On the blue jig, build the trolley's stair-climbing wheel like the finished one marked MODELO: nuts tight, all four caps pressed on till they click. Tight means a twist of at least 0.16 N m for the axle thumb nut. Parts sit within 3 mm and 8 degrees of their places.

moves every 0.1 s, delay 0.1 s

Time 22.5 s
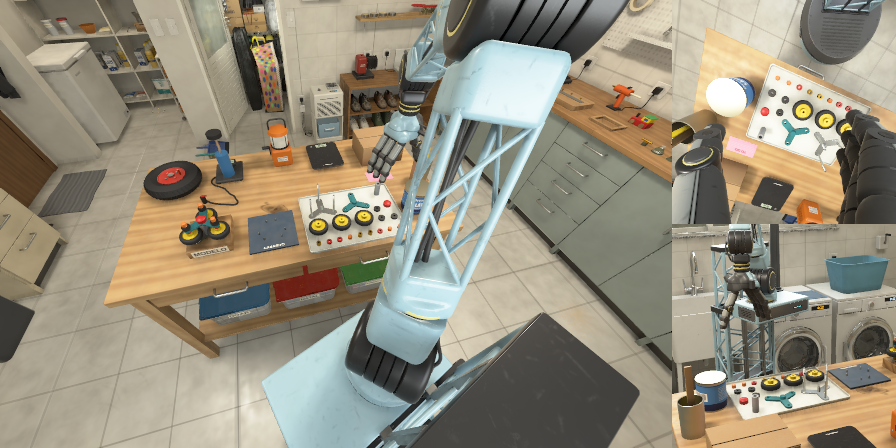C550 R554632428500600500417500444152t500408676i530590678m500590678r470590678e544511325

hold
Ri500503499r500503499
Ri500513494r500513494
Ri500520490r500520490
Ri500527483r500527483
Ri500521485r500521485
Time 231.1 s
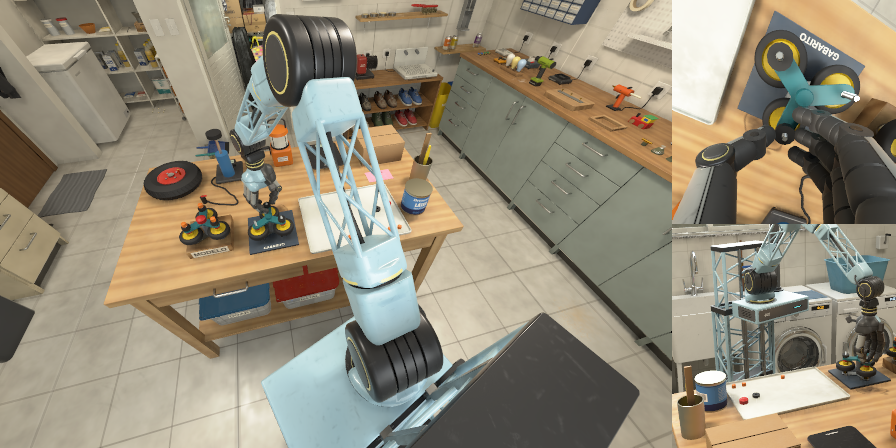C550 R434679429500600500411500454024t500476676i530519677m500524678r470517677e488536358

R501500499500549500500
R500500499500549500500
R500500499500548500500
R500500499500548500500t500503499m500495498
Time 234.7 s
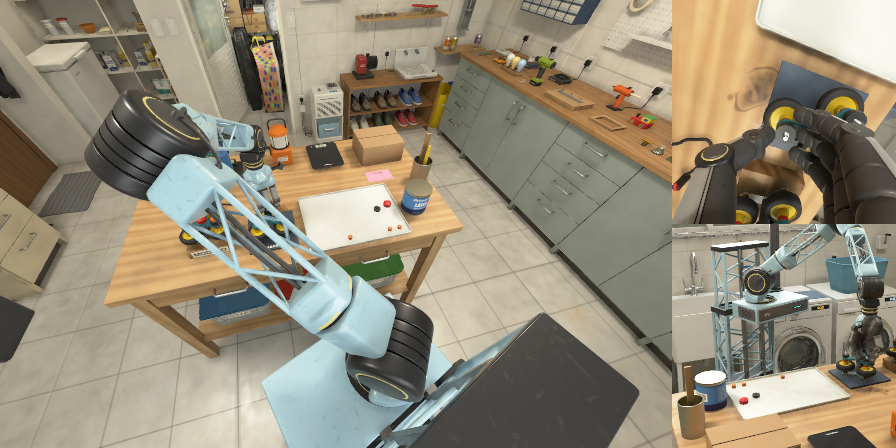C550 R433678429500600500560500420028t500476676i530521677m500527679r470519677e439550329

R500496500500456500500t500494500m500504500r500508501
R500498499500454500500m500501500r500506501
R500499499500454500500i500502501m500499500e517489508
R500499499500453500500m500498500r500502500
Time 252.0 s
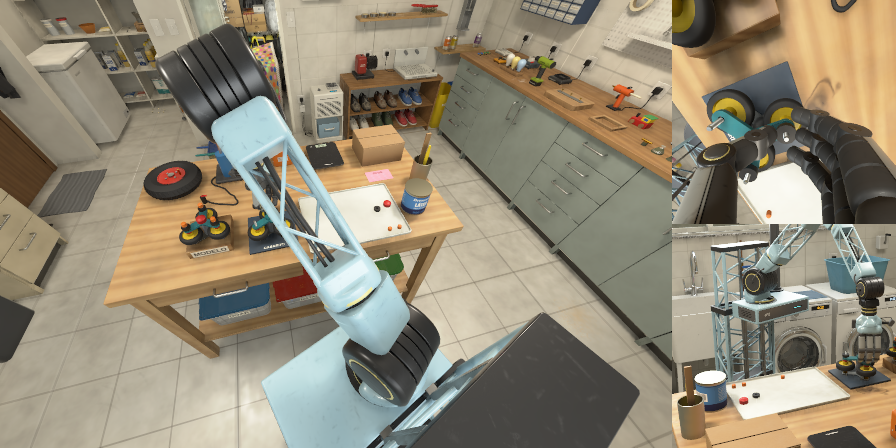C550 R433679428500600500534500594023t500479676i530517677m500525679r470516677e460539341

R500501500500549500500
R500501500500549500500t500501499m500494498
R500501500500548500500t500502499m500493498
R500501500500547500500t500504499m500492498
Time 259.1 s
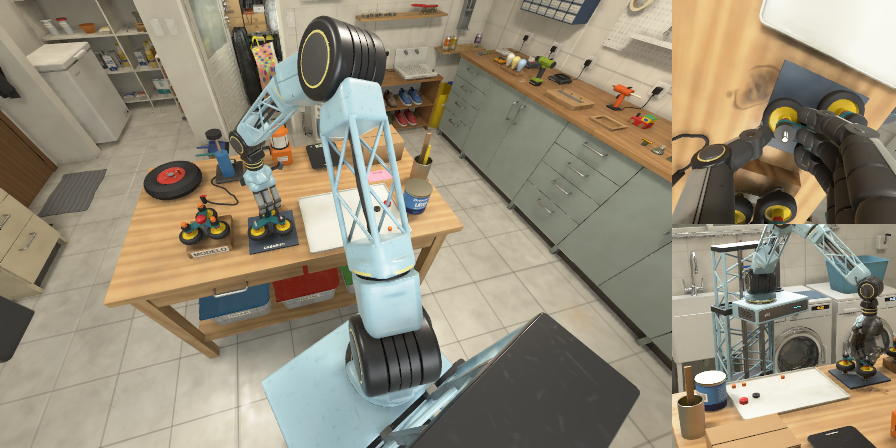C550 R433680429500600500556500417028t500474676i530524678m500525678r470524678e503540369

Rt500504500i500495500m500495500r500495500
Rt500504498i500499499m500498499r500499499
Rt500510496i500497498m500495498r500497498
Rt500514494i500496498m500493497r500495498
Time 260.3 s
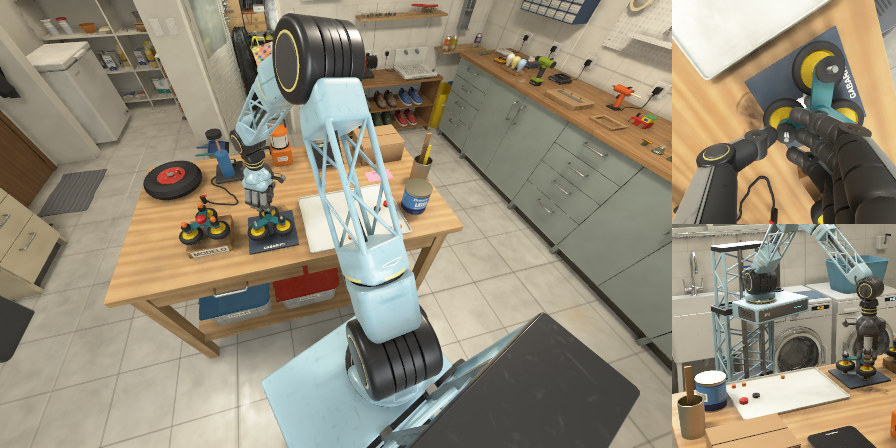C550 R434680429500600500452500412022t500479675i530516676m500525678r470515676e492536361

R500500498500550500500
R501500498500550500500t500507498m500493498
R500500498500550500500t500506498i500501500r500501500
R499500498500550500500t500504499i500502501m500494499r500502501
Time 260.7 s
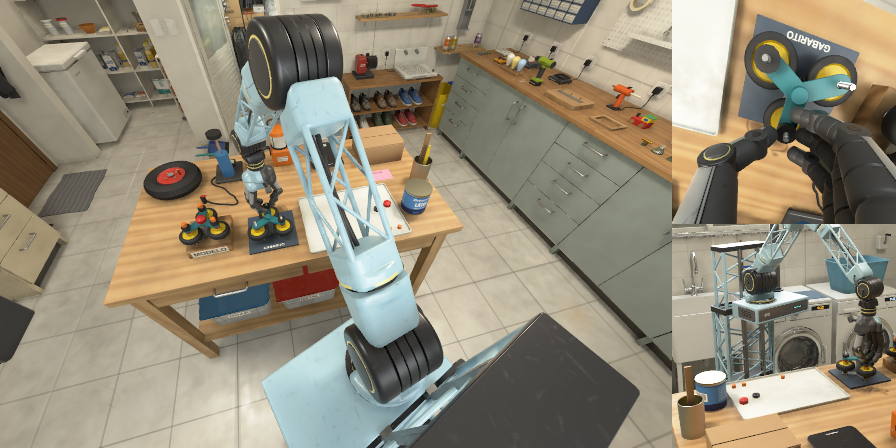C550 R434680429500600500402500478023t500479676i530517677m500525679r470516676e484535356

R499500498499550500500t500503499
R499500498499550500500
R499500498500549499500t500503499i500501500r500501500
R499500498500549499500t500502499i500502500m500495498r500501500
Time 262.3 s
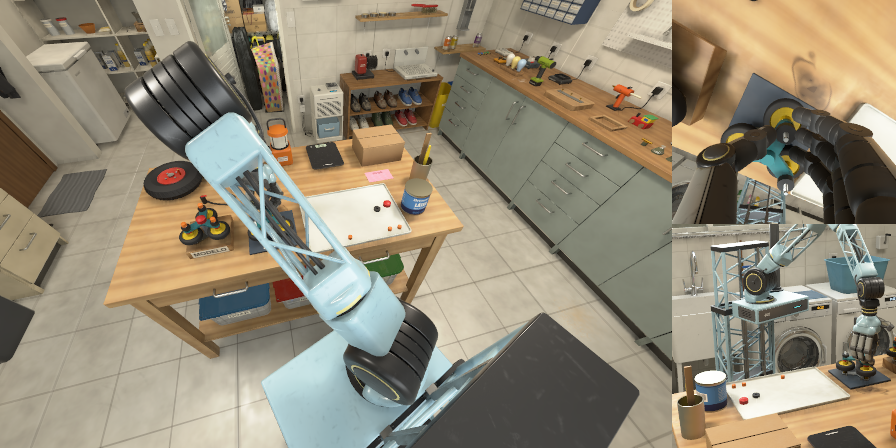C550 R433680428500600500586500551024t500478675i530519678m500525678r470518677e451543336

R500501500500547499500t500505499m500491498r500499500
R500501500500547500500t500506499
R500500500500547500500
R500501500499546500500t500504499m500493498
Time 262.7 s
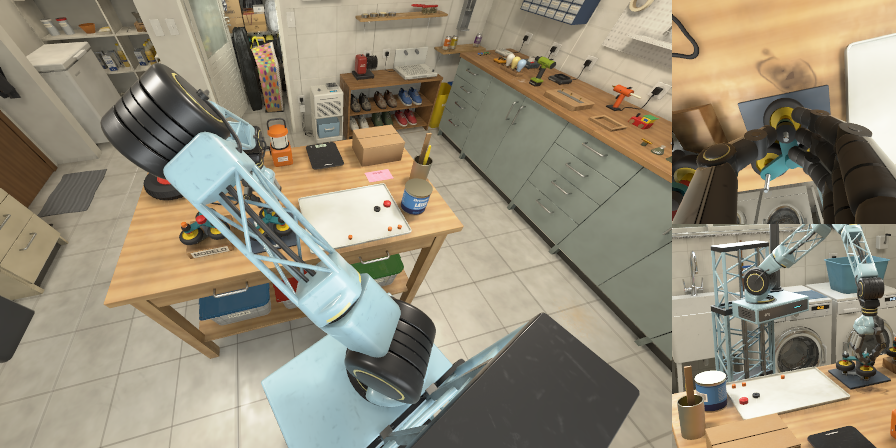C550 R433680429500600500598500482023t500478676i530518678m500525679r470518677e443548331

R500501500500546500500
R501501499500546499500t500502499i500501500m500494498r500501500e480517489
R501501499500541499500
R500501500500524500500t500502499i500502500m500495498r500502500
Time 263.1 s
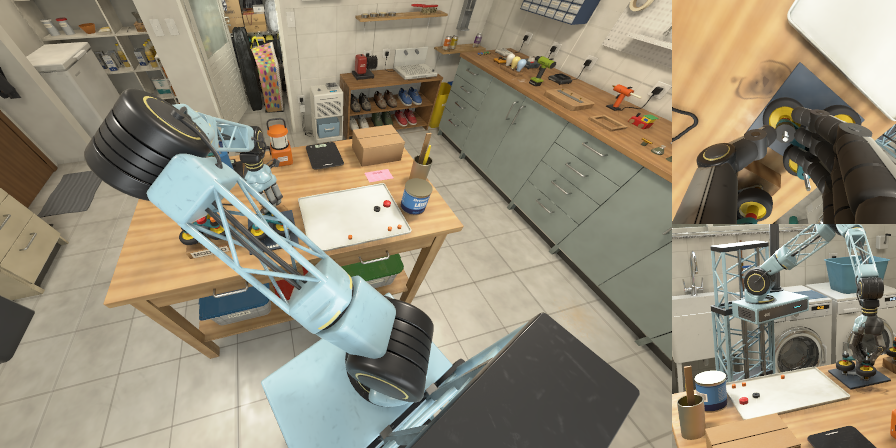C550 R433680429500600500566500425023t500477676i530519678m500524678r470518677e435554327

R500501499499508500500t500503499i500501500r500501500
Rt500504499m500493498
R500501500t500506498i500498499r500498500
R500500500500500500500t500505499i500499500m500495499r500499500
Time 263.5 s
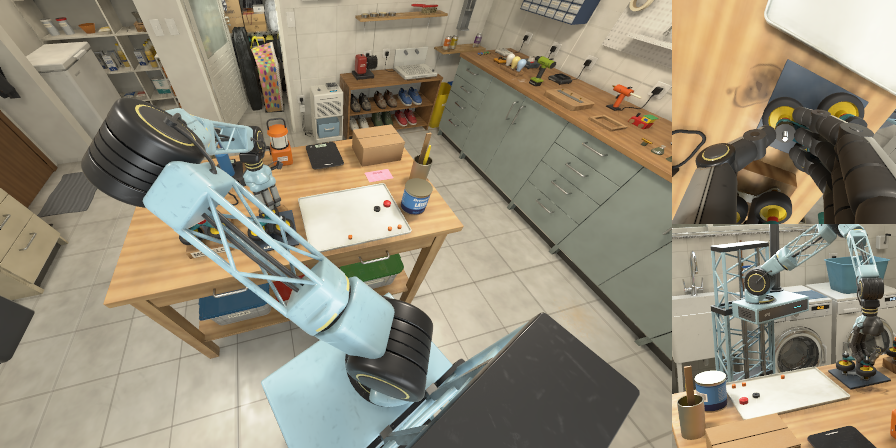C550 R433680429500600500560500420024t500477676i530519677m500524678r470519677e435555327

R500500500500501500500t500501500m500499500
R500500500500502500500t500499500i500501500m500501500r500501500
R501500499500500500500i500502500r500502500
R501499500500496500500t500498500i500503500r500503500
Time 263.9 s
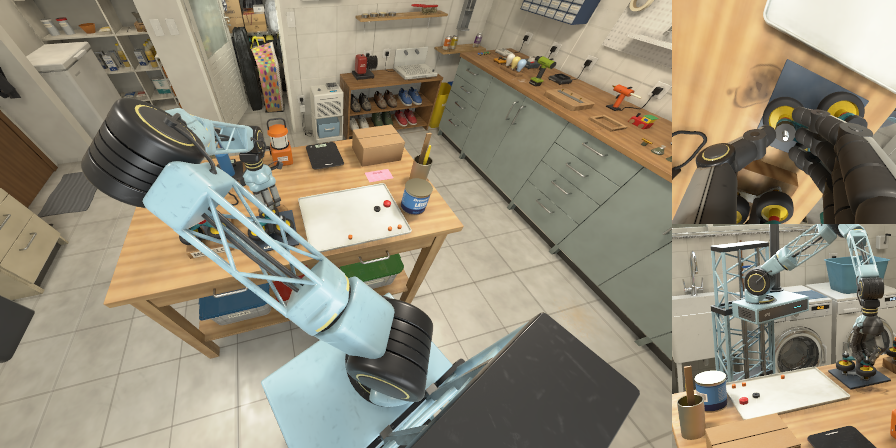C550 R433679429500600500559500420026t500476676i530519677m500526678r470519677e435555327

R500496500500486500500t500498500m500501500r500503500
R500493500500475500500t500496500i500504500m500503500r500504500
R500493499500464500500t500494500i500507501m500506500r500507501
R500495499500457500500m500504500e516486506
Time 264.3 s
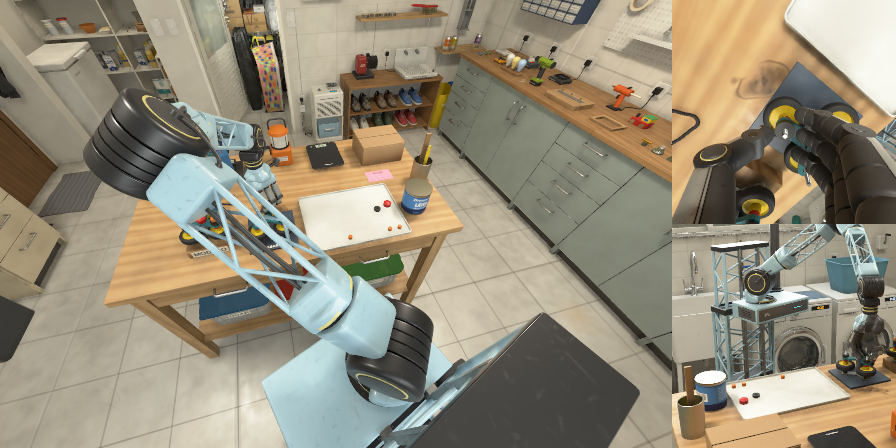C550 R433677429500600500584500445032t500472676i530524678m500528678r470524677e439550328

R500498500500454500500m500501500e516487507
R499499499500454501500i500502500m500499500r500502500
R500499499500454501500m500498500
R501499499500454500500r500501500
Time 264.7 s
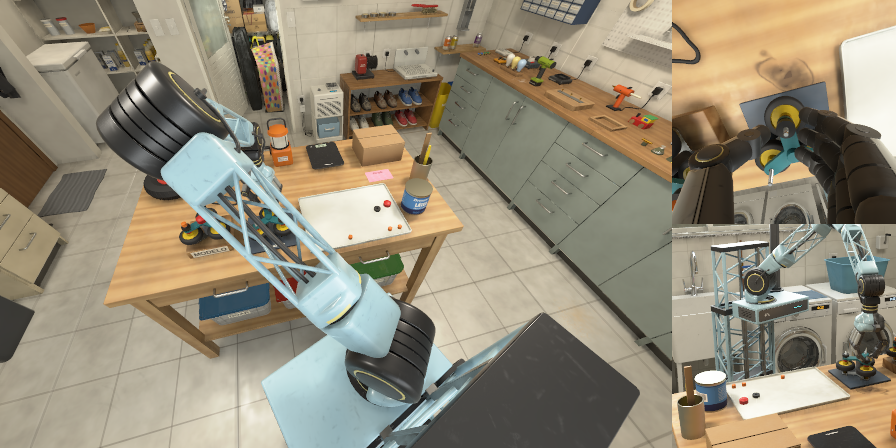C550 R433677428500600500598500520036t500469676i530528678m500529678r470528678e447544332

R500500500500454500500
R500500499500453500500
R501499499500452500500e518490509
R501499499500452500500
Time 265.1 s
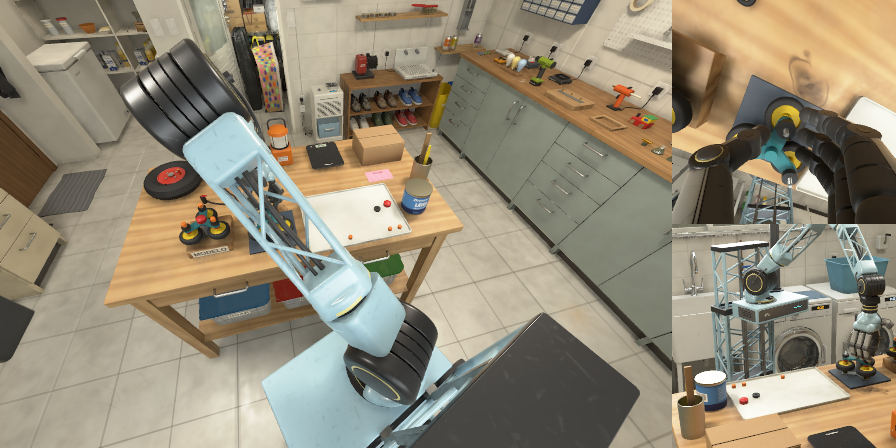C550 R433677428501600500567499574036t500469676i530528678m500528678r470528678e455540336

R500500500500452501500
R501500500500452501500
R502499500500452500500
R501499500500452500500
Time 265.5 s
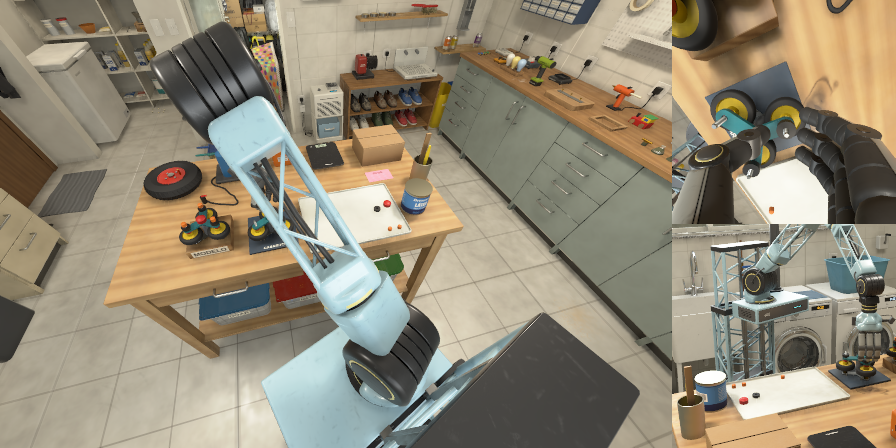C550 R434677428500600501500499600036t500469676i530528678m500528678r470528678e464536341

R501500500500452500500e516496511
R501500501500451500500
R500499500500451500500
R501499501500452500500
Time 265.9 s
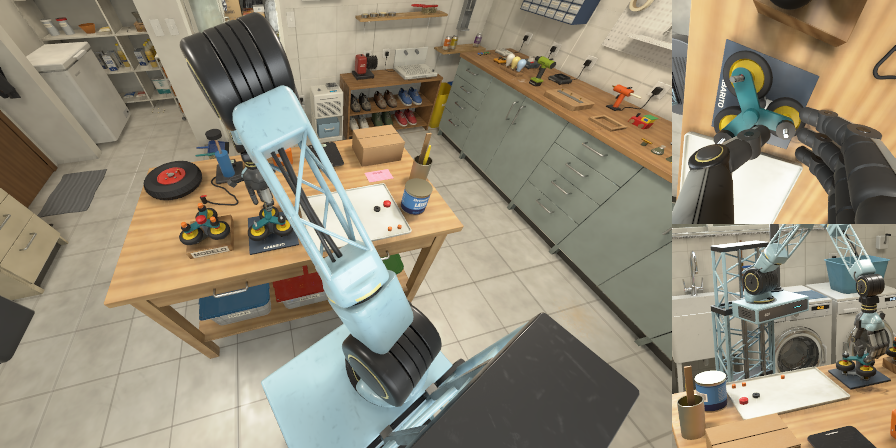C550 R434677428500600501426500568036t500469676i530528678m500528678r470528678e471534346

R501500501499452500500
R501500501499452500500
R500501501499453500500
R500501502494455500500
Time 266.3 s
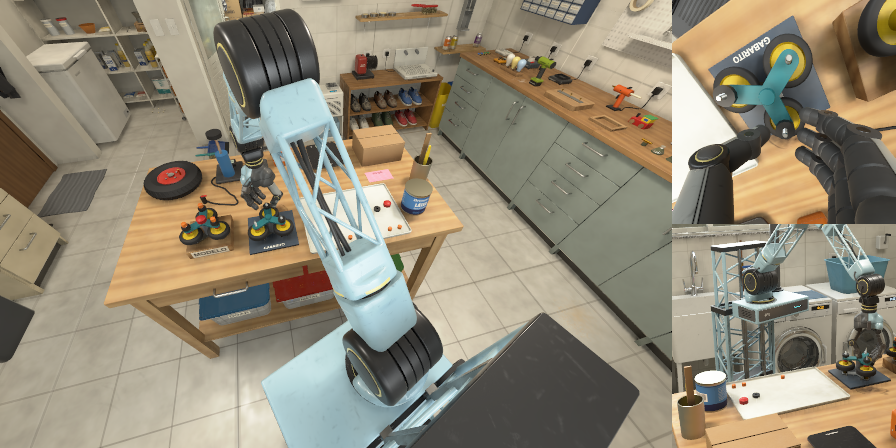C550 R434677428500600500401500511036t500469676i530528678m500528678r470528678e479534352

R499503503488456499500e509518528
R499506504486461497500
R499508502488467496500
R499509501491478496500
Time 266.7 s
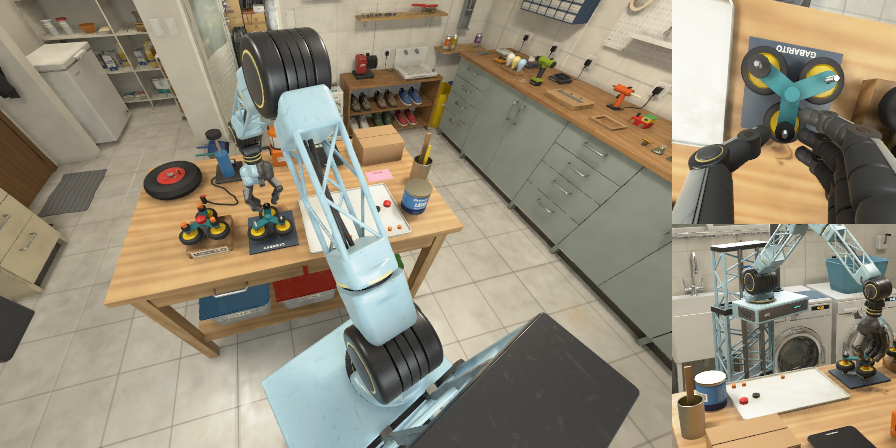C550 R434679429509598484412500453036t500469676i530528678m500528678r470528678e481543363

R500508501496490498500
R499506500
hold
hold
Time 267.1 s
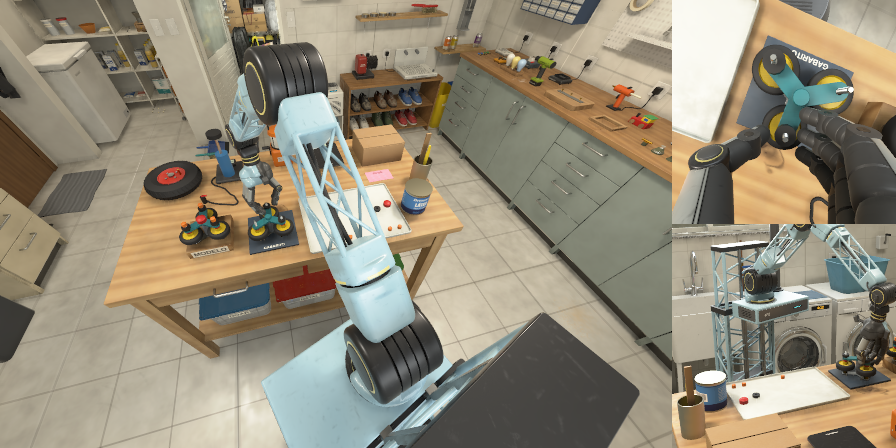C550 R434681429512597481416500445036t500469676i530528678m500528678r470528678e480546366

hold
hold
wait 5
R501500500500502500500t500505500i500496500m500496500r500497500
R501500500500503500500t500506500i500495500m500494500r500495500
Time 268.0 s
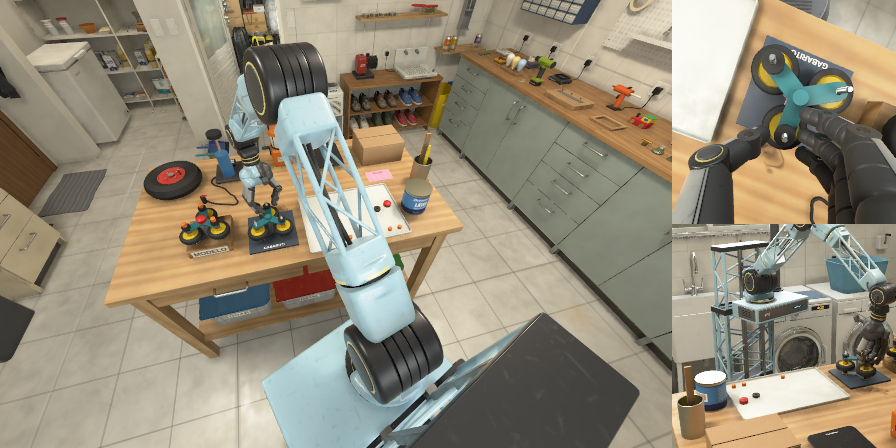C550 R434681429512598481415500447034t500470676i530528678m500528678r470528678e480546366

Rt500506500i500495500m500494500r500495500
Rt500506500i500495500m500499500r500495500
Rt500506499i500495500r500495500
Rt500501499i500495500m500500499r500495500
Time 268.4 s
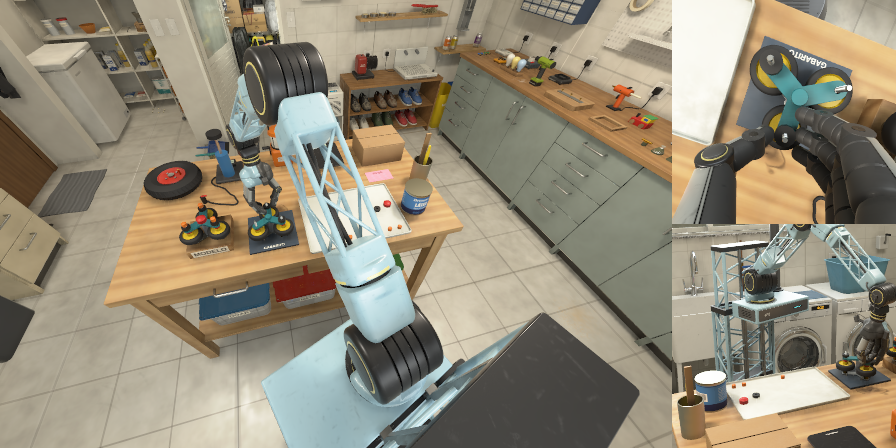C550 R434681429512598481415500448026t500476676i530521678m500526679r470521678e480546366

Ri500495500r500495500
R501500500i500495500r500495500
Ri500495500r500495500
R502500501i500495500r500495500
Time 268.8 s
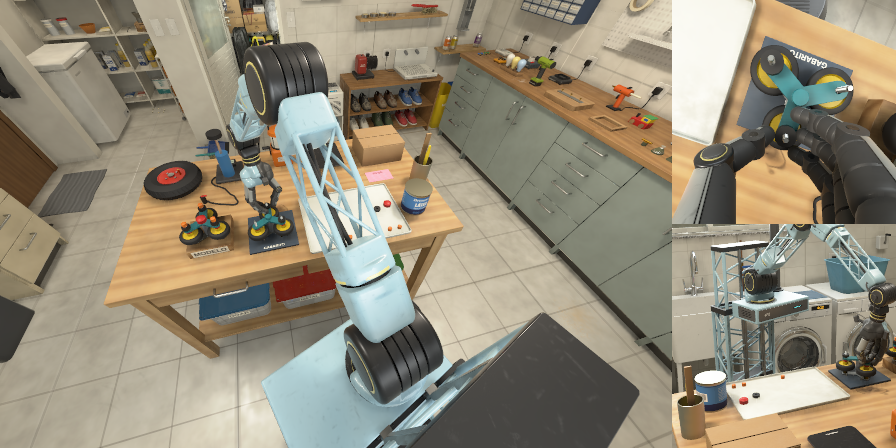C550 R434682429512598481415500448027t500476676i530515678m500527678r470515678e480546366

Ri500495500m500499500r500495500
R502500501i500495500r500495500
Ri500495500r500495500
R502500501t500503499i500498499m500497499r500499499
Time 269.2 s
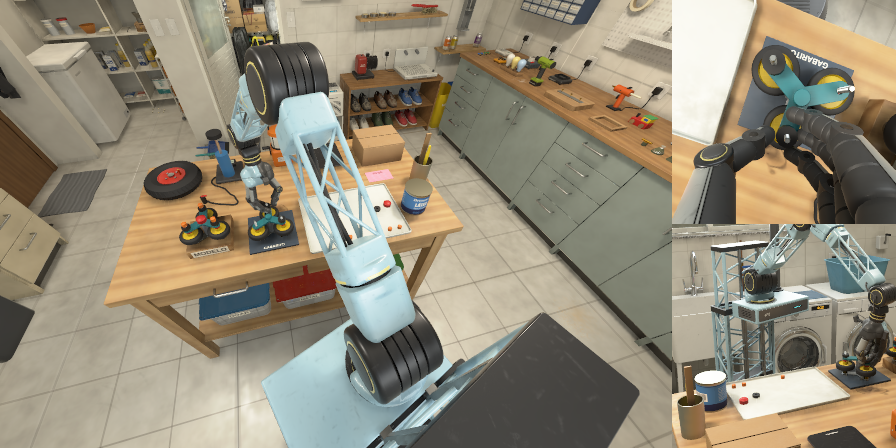C550 R435682430512598481415500448028t500476676i530510678m500527679r470510678e480546366

R502500501t500511497i500496498m500493498r500496498
R502500501t500518493i500493496m500488496r500493496
Rt500518493i500492496m500487496r500492496
Rt500511496i500496499r500496499
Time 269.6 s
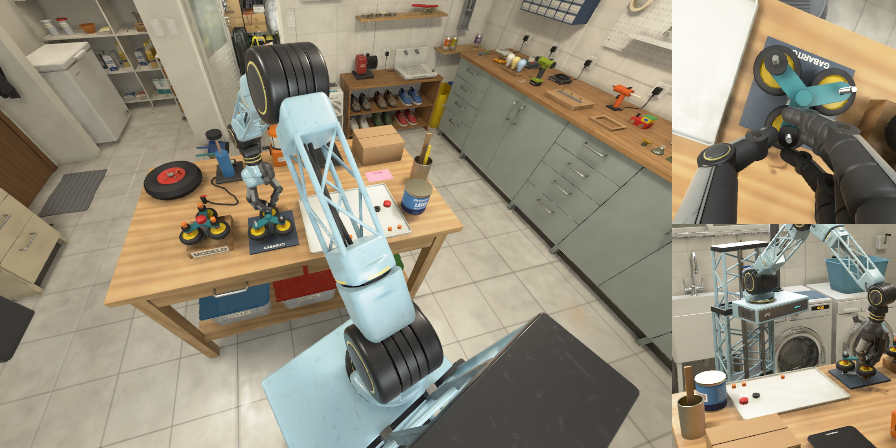C550 R435682430512598481415500448023t500482674i530503675m500529679r470503675e481546366

Rt500510496i500498500m500484496r500498500
Rt500512495i500499500m500483496r500499500
Rt500514494i500497499m500482495r500497499
Ri500498499
Rt500515494i500498499m500481495
Ri500498499
Rr500499500
R500500500500501500500
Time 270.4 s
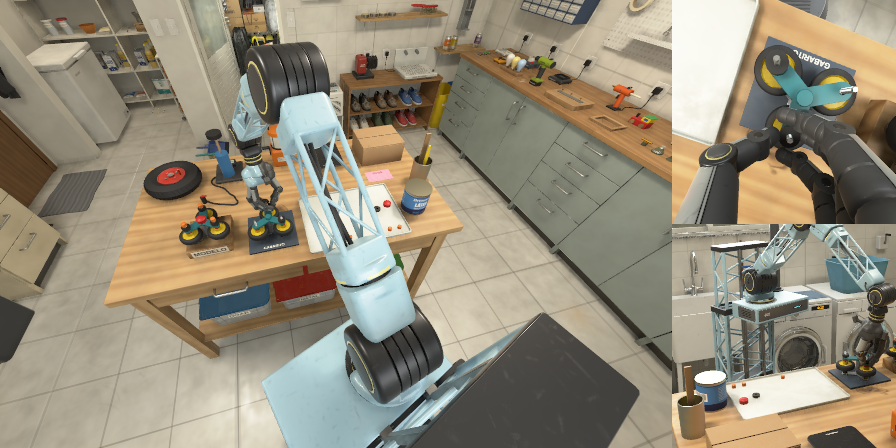C550 R435682430511598481415500448023t500483674i530498674m500529679r470499674e481546366

R500500500500507500500
R500500499500513499500
R501500499500515499500
R501500499500515500500
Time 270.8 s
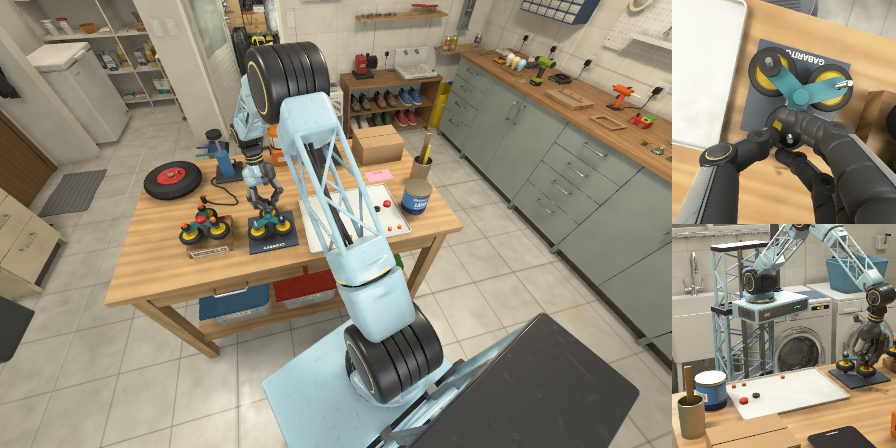C550 R435682430509597479408500461023t500483674i530498673m500530679r470499674e481546366

R501500499500516500500m500479494r500499500
R501500499500516500500
R500500499500516500500
R501500499500516500500
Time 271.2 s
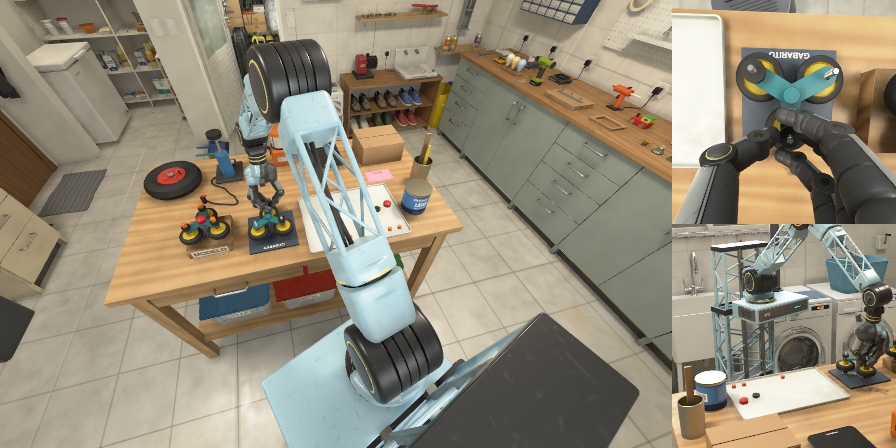C550 R436682429503597478401499484023t500483674i530498673m500530679r470498674e482545366

R501500499500516499500
R501500499500516499500
R500500499500515500500
R501500500500515500500
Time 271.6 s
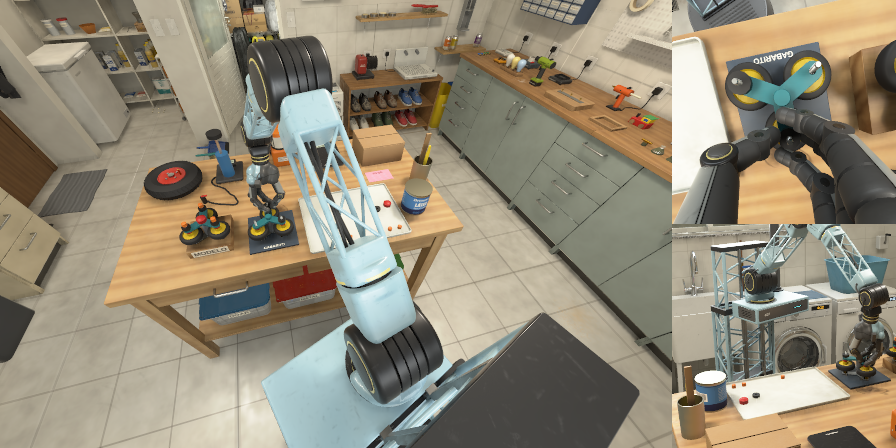C550 R436682428498597477400500506022t500484674i530498673m500530679r470498674e482544365

R501500500501516500500
R501500500501515500500
R501500500500510500500
hold
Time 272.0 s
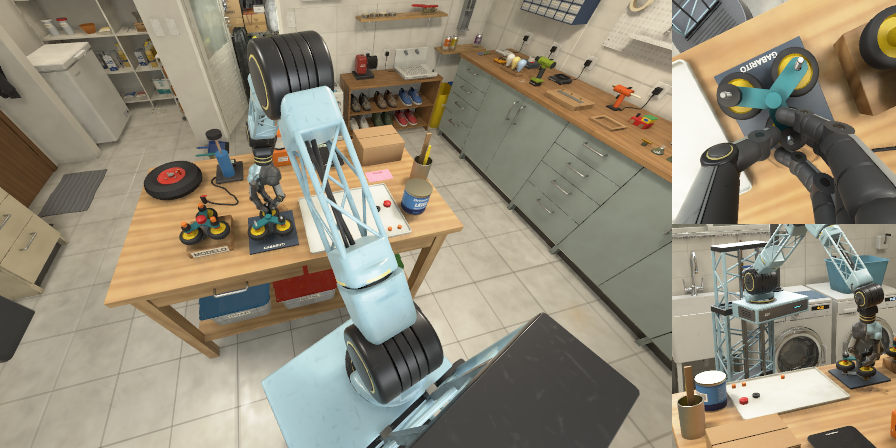C550 R436682428494597478403499525022t500485674i530498673m500530679r470498674e483542363

Rt500513495i500499500m500478493
hold
R500500501500500499500t500509496m500483495
R499500501500498499500t500503499m500494499
R499500501500497500500t500499500i500501500m500501500
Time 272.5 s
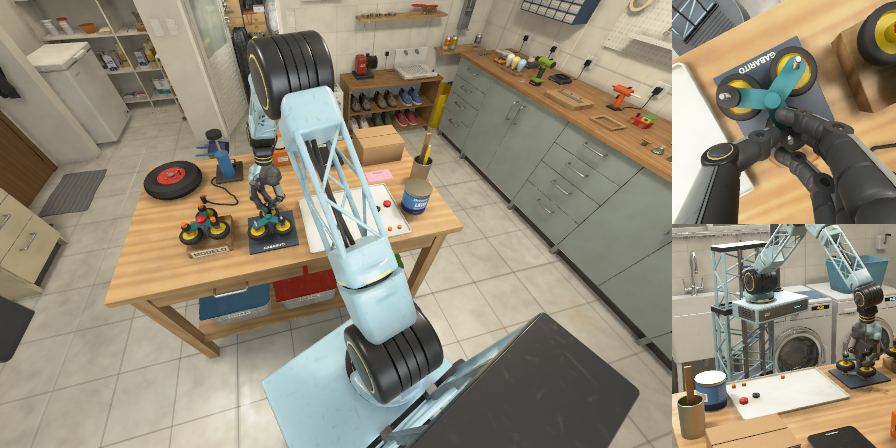C550 R436682428494597478403500525022t500484674i530497673m500530679r470498674e483542364

R498500501500496500500i500502500r500501500
R498500501500496500500t500500499m500501500r500502500
R497500500500496500500t500500499i500503500m500501500
R498500500500496500500t500498499i500504500m500503499r500504500
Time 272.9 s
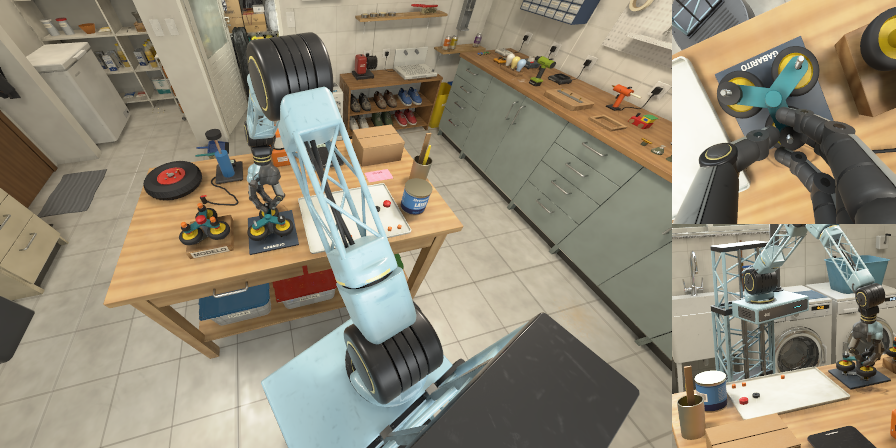C550 R435682429495597478402500519026t500482674i530499673m500531679r470499674e482543364

R498500500500497500500t500492500i500512502m500505499r500511502
Rt500486501i500518503m500507499r500520503
R499500500t500484501i500518503r500522503
R499500500t500492502i500518503m500502500r500519503
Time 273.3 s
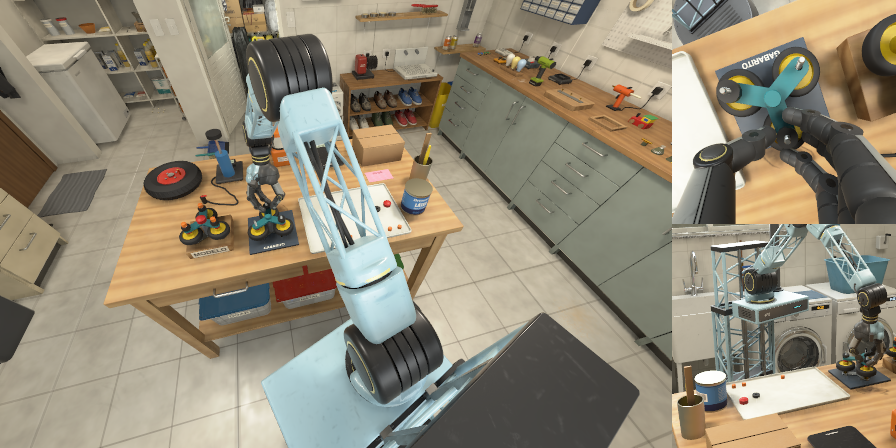C550 R435682429496597478401500516041t500473675i530513675m500537678r470513676e482543364

Rt500498501
Rt500502501m500498500r500506501
R500499500i500504501m500497500
Ri500502500m500497500
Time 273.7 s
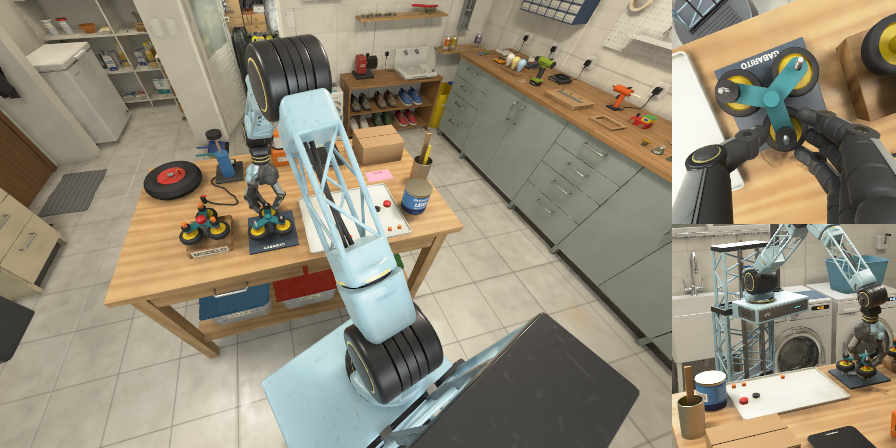C550 R434682429496597478401500516045t500468676i530527678m500537678r470528678e482543364

Rt500501500m500497500
Rm500497500
Rm500497500
Rm500497500
Rm500497500
R500498500m500497500
R500495500502498500500m500497500
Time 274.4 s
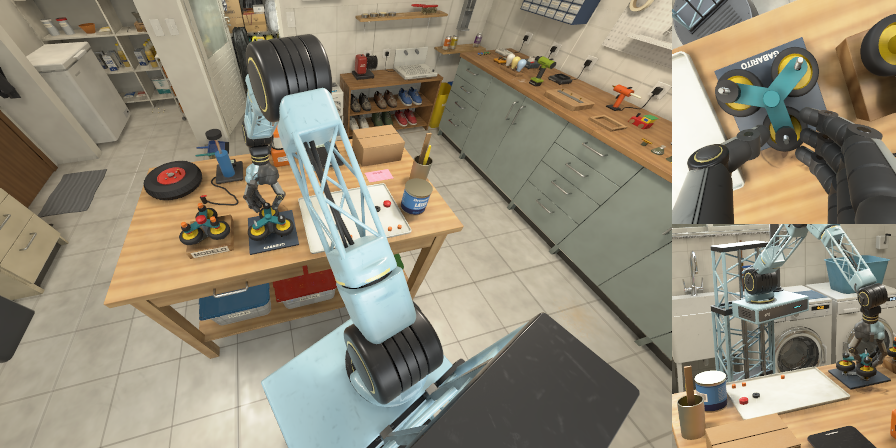C550 R434681429496597478401500516039t500469676i530528678m500531678r470528678e482543364

R500495500510486499500
R499498498516473499500
R498499498510467500500
R499500501499466499500e501505505
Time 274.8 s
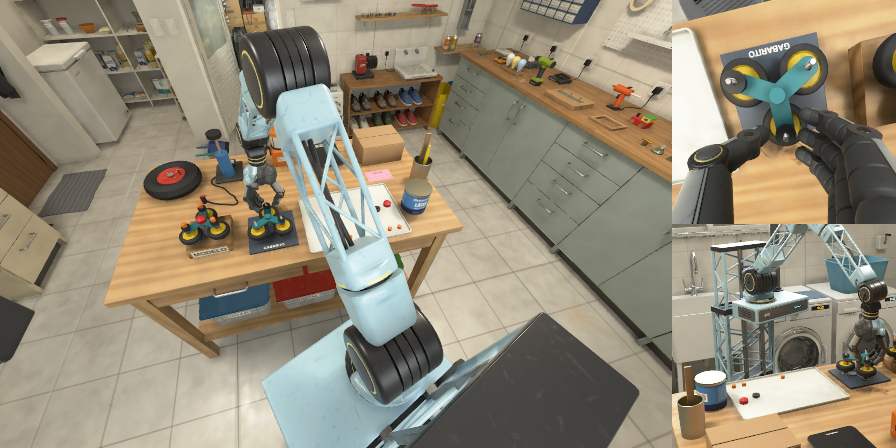C550 R434680429501600492401500489037t500469676i530528678m500529678r470528678e482538359

R500503504494468498500
R499504502493472497500
R499502500493483496500
R499503501494494496500
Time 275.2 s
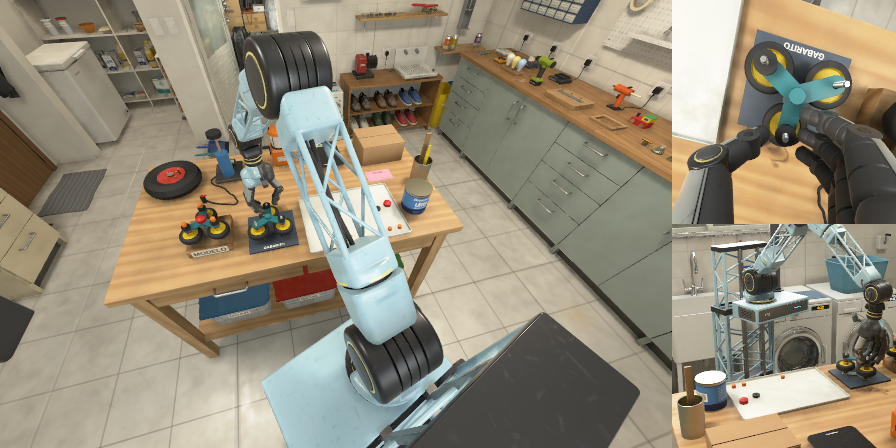C550 R434680429509599485415500447036t500469676i530528678m500529678r470528678e481544364

hold
R500500499499501499500
R501499499
hold
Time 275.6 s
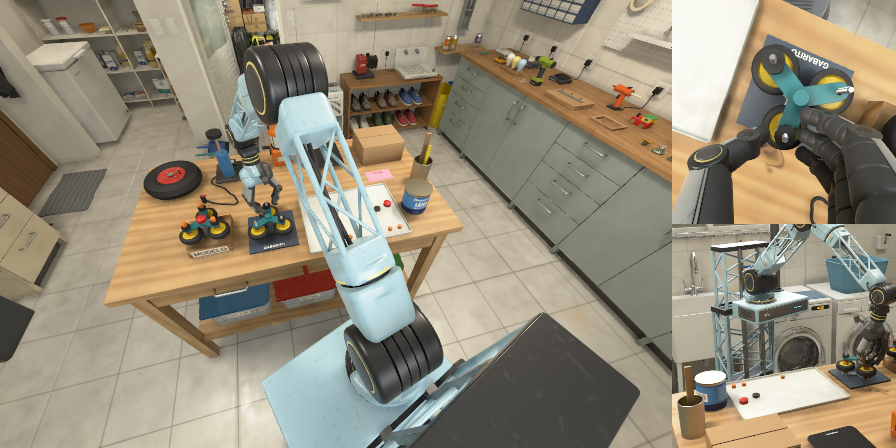C550 R434681429512597481416500446036t500469676i530528678m500529678r470528678e480546366

hold
hold
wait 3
R500500500500501500500t500504500i500497500m500496500r500496500
R500500500500502500500t500505500i500496500m500494500r500494500
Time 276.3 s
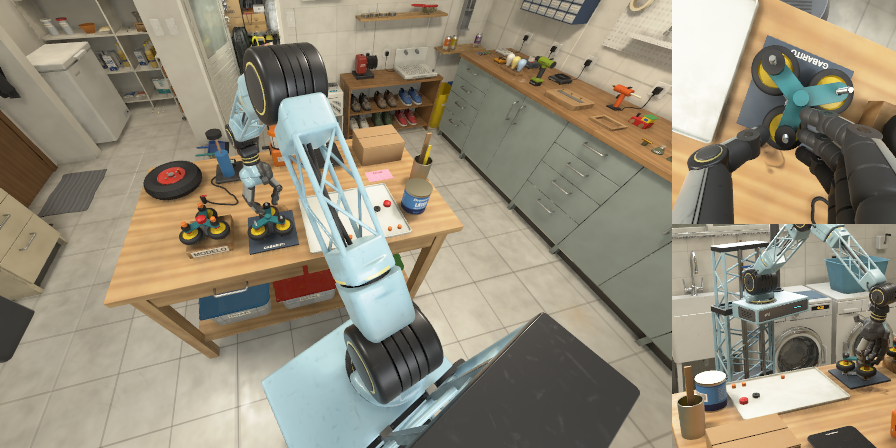C550 R434681429512597481416500446036t500469676i530528678m500529678r470528678e480546366

R500500500500502500500t500505500i500496500
Rt500505500i500496500m500494500r500494500
Rt500505500i500496501m500500499r500494500
Rt500505500i500496500m500500499r500494500
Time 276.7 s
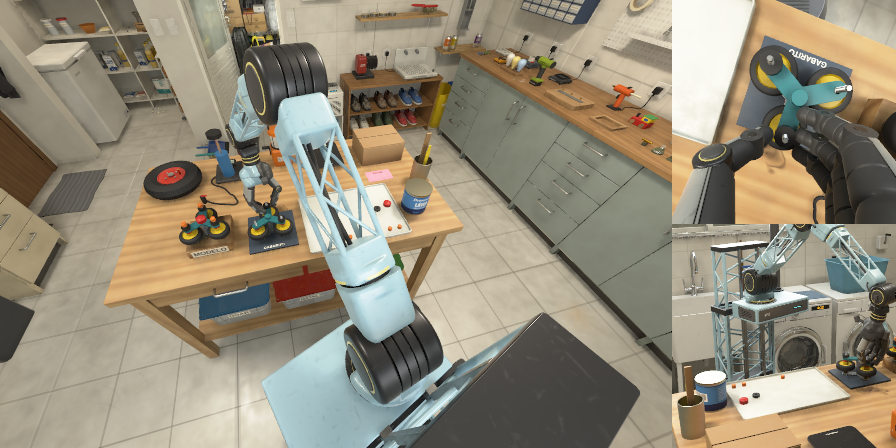C550 R434681429512597481415500448025t500475676i530523678m500524679r470520678e480546366

R501500501t500501500i500495500r500494500
R501500501t500499500i500494500r500494500
R501500501i500495500m500499500r500494500
Ri500495500m500499500r500494500
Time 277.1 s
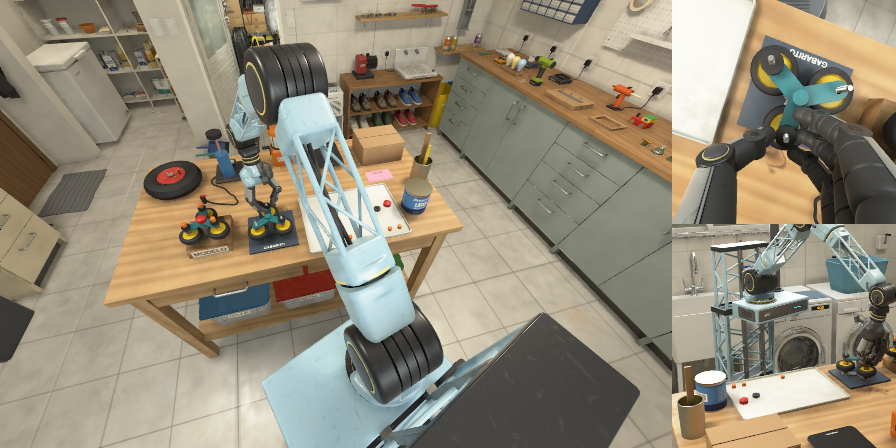C550 R434681430512597481415500448026t500476676i530518678m500526678r470514678e480546366

R502500501i500495500r500494500
R502500501i500495500r500495500
R502500501i500495500
R502500501i500494500
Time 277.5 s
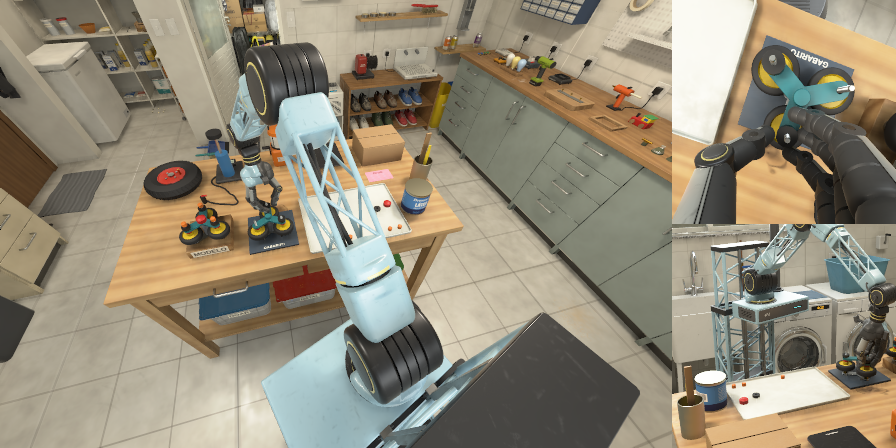C550 R434681430512597481415500448029t500475676i530512678m500527679r470508679e480546366

R502500501t500505499i500498499m500496499r500497499
R502500501t500513495i500496497m500491497r500494497
Rt500520492i500493496m500487496r500490495
R501500501t500518492i500493496m500486496r500491495
